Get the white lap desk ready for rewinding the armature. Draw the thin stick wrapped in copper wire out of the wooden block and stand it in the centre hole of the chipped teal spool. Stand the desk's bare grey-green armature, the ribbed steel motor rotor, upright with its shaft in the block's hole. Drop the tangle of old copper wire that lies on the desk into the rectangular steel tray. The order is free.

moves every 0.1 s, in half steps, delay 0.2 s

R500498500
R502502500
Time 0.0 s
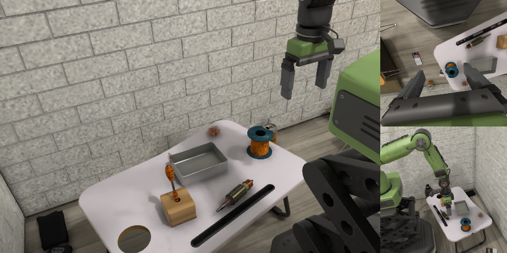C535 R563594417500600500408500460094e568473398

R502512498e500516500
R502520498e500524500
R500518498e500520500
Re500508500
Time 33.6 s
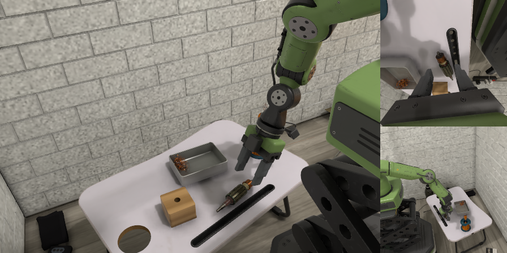C535 R527646400463591483555507417053e551537387

R494514496
R489530491
R487538489500500502500
R487538489
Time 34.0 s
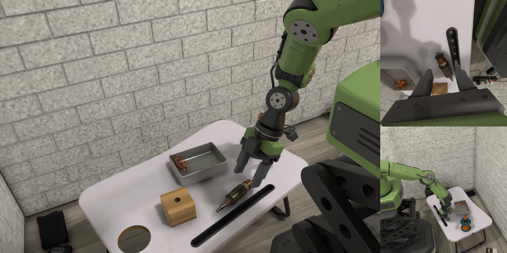C535 R526648400463591483555507417053e552538386

R490532493e532528494
R492520495e528510506
Re514500507
hold
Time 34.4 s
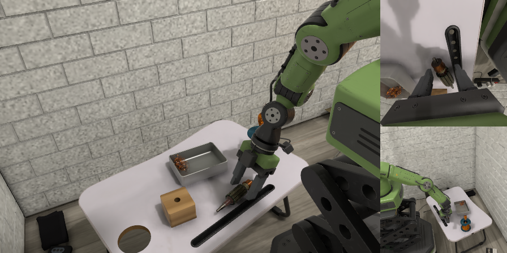C535 R524657398462591483555507417053e558547384

R500498498
R500498498500498500460
R502498498500500500460
R502498500500500500460
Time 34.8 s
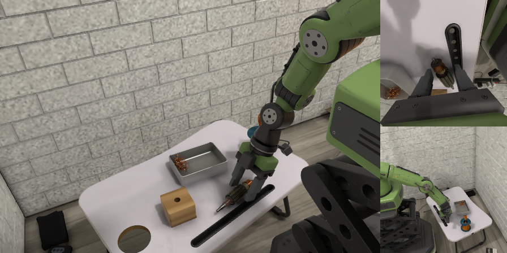C535 R523657397462591483555507417053e559547384

hold
hold
R500496500500500500462
hold
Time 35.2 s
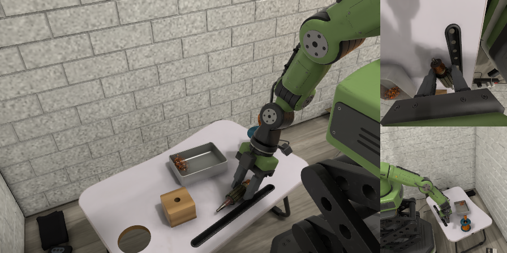C535 R523657397463591483556507417033e560547384

hold
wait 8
R500472500
R498448500502498502500
R488430497510488507500
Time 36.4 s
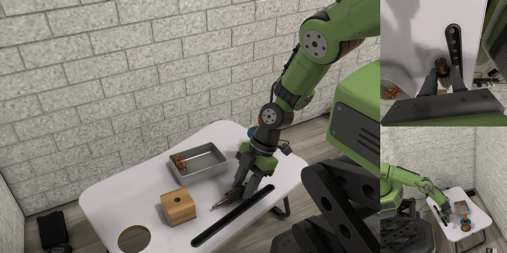C535 R523657397463591483556507417032e559547384

R480422493523478513500
R465434490535468518500
R457452487545460521500
R455466485551456519500
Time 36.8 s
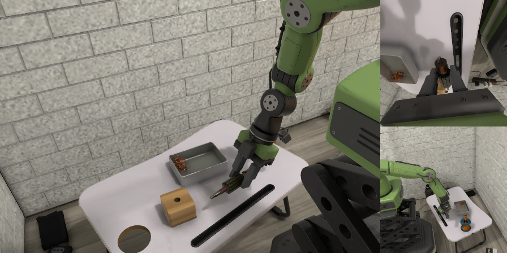C535 R521644397459591488562517423032e549531388

R453468489553456517500
R451470487555456515500
R453468487557458512500
R453468487561460510500
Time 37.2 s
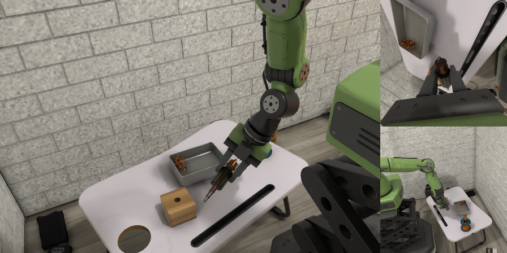C535 R511636394448585506577549458032e536525381

R455468487563464506500
R455468487562466502500
R453466487562466500500
R453466487564468496500e482494475
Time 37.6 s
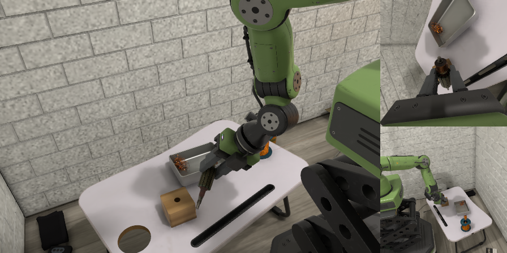C535 R501630391438575525578562508032e525525369

R455466485566472494500
R455464487568476492500
R457466487566478490500e510526501
R459468489561482488500e505538486
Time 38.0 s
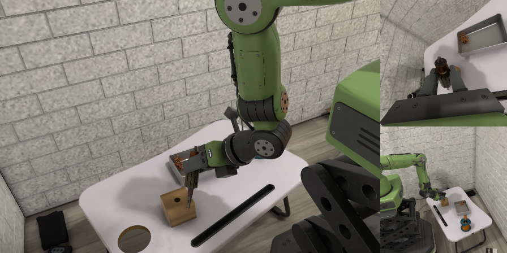C535 R491624388432560542572544553032e521524363

R465476488555486489500e502546474
R478494493538490492500e502544468
R490512497518496497500e502536472
R498512498
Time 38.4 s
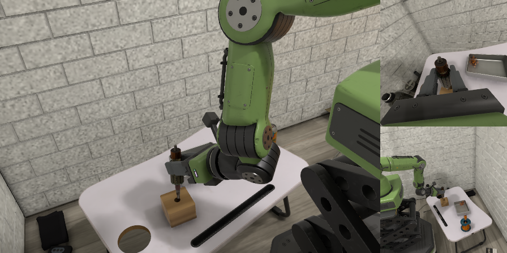C535 R481618385430544556565508575032e522531361

R502502500502500500500
hold
hold
hold
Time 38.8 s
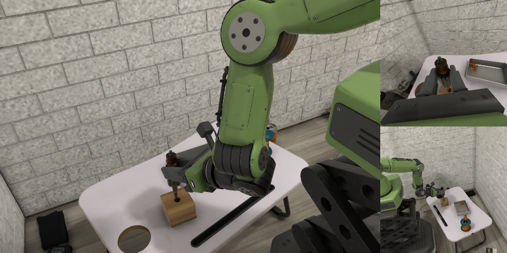C535 R480621385429541558564500577032e522536357

hold
R502512500
R502528502502500500500
R502532502
R502526500
R502514498
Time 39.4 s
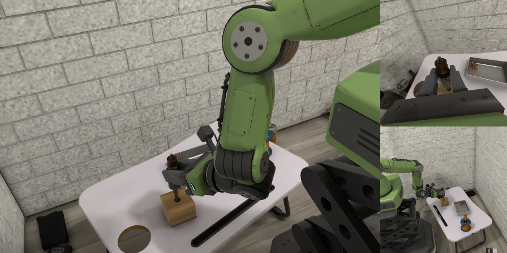C535 R480624385430541558564500577032e523539355

hold
hold
hold
hold
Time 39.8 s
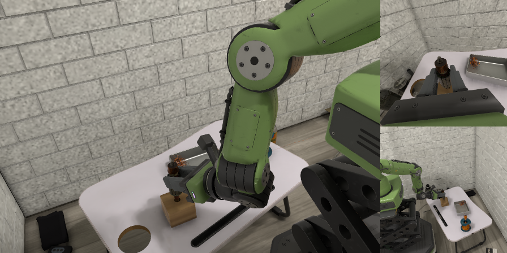C535 R480628385430541558564499577032e524542352

Re505496516
R502498500500500500500e510494527
Re512494529
R500498500
R500506500
